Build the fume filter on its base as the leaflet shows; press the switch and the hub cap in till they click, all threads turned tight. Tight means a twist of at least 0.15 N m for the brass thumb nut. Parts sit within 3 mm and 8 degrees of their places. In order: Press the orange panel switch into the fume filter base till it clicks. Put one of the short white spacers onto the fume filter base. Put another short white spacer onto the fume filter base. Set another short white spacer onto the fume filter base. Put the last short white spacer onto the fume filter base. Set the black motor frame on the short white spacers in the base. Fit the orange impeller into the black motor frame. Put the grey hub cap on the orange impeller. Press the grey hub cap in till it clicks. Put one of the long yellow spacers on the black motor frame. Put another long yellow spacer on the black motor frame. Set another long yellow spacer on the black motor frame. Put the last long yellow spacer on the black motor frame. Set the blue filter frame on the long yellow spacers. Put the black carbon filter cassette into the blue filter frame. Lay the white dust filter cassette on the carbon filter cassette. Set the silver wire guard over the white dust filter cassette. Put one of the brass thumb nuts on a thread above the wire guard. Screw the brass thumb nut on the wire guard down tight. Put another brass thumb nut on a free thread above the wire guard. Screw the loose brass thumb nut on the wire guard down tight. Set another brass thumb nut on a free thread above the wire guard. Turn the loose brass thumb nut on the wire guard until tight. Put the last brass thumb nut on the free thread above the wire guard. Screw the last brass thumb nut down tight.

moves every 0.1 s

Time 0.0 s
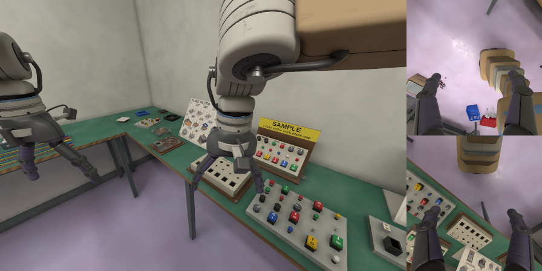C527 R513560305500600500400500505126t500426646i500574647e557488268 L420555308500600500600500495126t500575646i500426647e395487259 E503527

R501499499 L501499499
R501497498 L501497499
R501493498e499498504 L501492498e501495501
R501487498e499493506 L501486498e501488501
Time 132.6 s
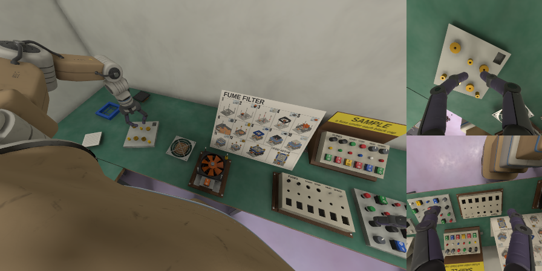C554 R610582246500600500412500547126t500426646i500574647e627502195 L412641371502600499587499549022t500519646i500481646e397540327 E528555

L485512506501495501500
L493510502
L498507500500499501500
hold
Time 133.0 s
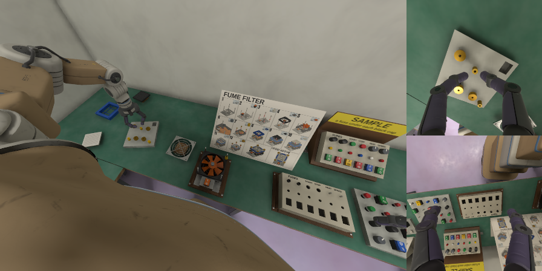C554 R610582246500600500412500547126t500426646i500574647e627502195 L409645372501600499586500552022t500519646i500481646e399543328 E528555

hold
hold
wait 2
L502498498
L502498497
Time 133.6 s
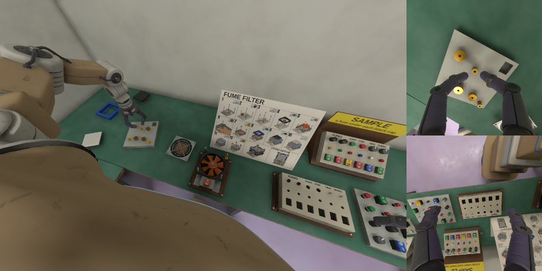C554 R610582246500600500412500547126t500426646i500574647e627502195 L410645372500600499586500552022t500519646i500481646e399543328 E528555

hold
hold
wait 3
L500504499
L501509499501500501500
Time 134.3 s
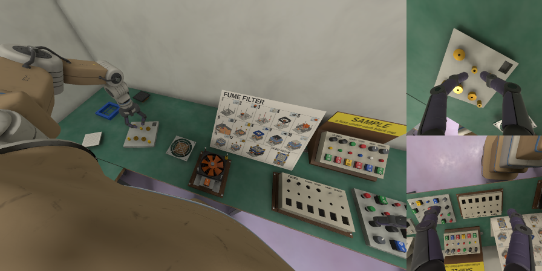C554 R610582246500600500412500547126t500426646i500574647e627502195 L410646372500600499586500552022t500519646i500481646e400543328 E528555

L501511499
L501509499t500495500i500505500
L500506499
L500504499t500495500
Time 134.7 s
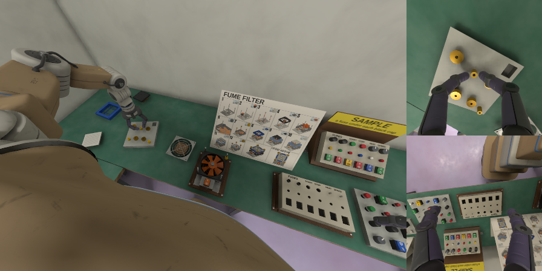C554 R610582246500600500412500547126t500426646i500574647e627502195 L410650372499600500586500552015t500516646i500484646e401546329 E528555

Lt500495500i500505500
Lt500495500i500505500
L500499499t500499500i500501500
Lt500496498i500507497
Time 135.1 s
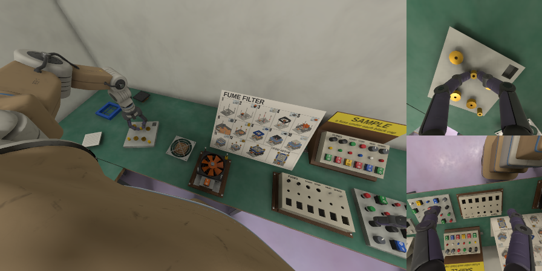C554 R610582246500600500412500547126t500426646i500574647e627502195 L410651372500600500586500552010t500513647i500486647e402546329 E528555

Lt500492496i500513494
Lt500489495i500516493
L500497499
L501493498t500489495i500516493
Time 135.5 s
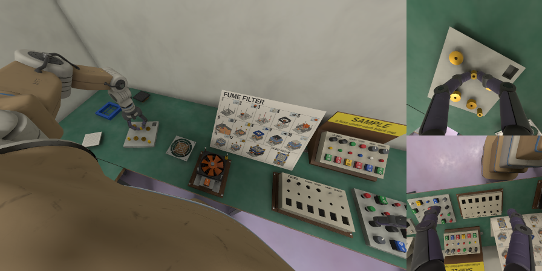C554 R610582246500600500412500547126t500426646i500574647e627502195 L410651372500600500586500552008t500512646i500487646e402546329 E528555

L502487497
L508480495
L516476492
L530475486
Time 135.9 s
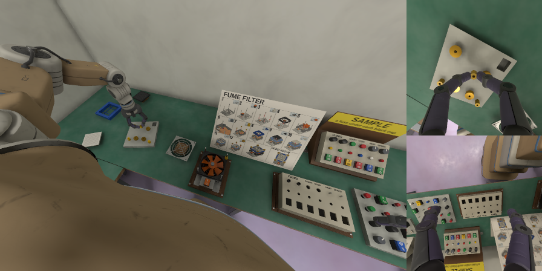C554 R610582246500600500412500547126t500426646i500574647e627502195 L413644370500600501586500552008t500511646i500487646e399542328 E528555

L541477481
L551480477
L557483474
L560486472499500499500e522495514
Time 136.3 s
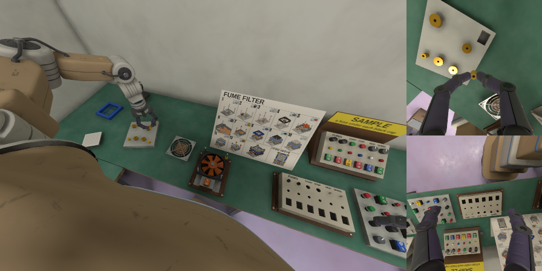C554 R610582246500600500412500547126t500426646i500574647e627502196 L433637362499600501586500552008t500511646i500487646e400539329 E528555

L560487472
L559487472
L559486472
L559487472
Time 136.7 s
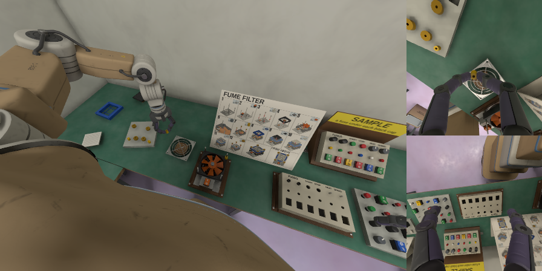C554 R610582246500600500412500547126t500426646i500574647e627502195 L455632352500600501586500552008t500511646i500487646e412538335 E528555

L559487473e553492516
L558487473e556486512
L557487474e557485508
L553490476e554488503
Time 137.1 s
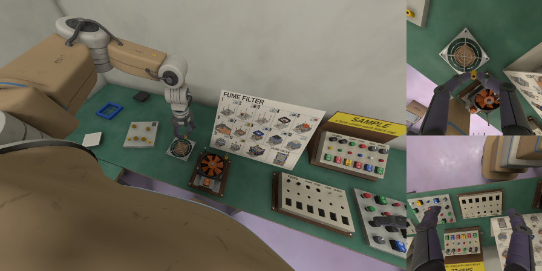C554 R609582245500600500412500547126t500426646i500574647e626502195 L479627341500600500586500552008t500511646i500487646e434534340 E528555

L547492478e550492498
L539495481
L529500485
L519505490
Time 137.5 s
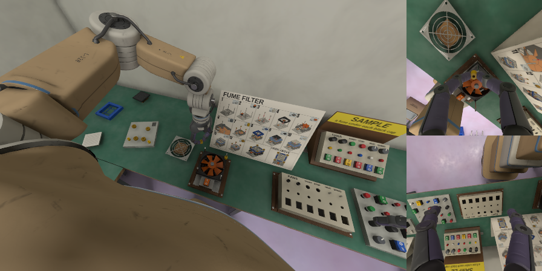C554 R609582245500600500412500547126t500426646i500574647e626502196 L497625332500600500586500552008t500511646i500487646e452532339 E528555

L511507494
L505508497
L501506499
hold
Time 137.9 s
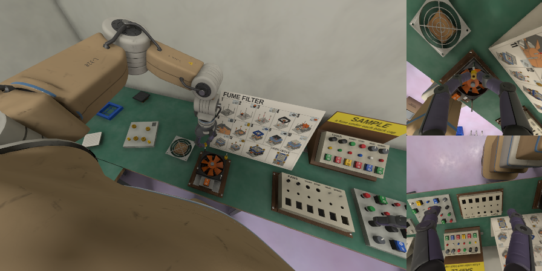C554 R609582245500600500412500547126t500426646i500574647e626502195 L502629330500600500586500552008t500511646i500487646e455535338 E528555

hold
L499499499
hold
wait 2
L497499500
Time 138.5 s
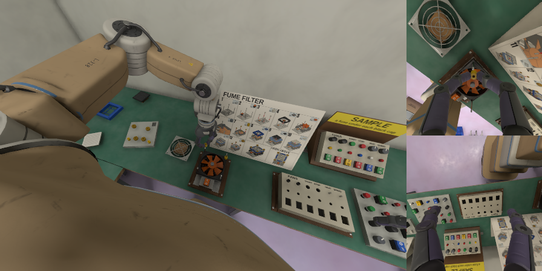C554 R609582245500600500412500547126t500426646i500574647e626502195 L502629330500600500586500552008t500511646i500487646e455535338 E528555

L496500500
L497500500
hold
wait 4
L499500500
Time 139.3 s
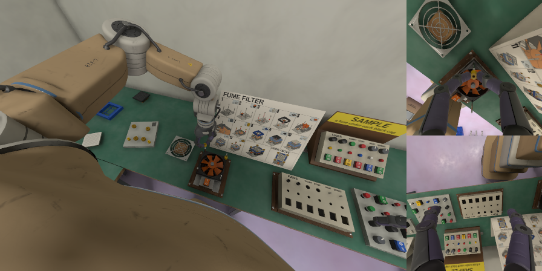C554 R609582245500600500412500547126t500426646i500574647e626502195 L502629330500600500586500552008t500511646i500487646e455535338 E528555

L499502500
L498504499
L498504499
L498504499
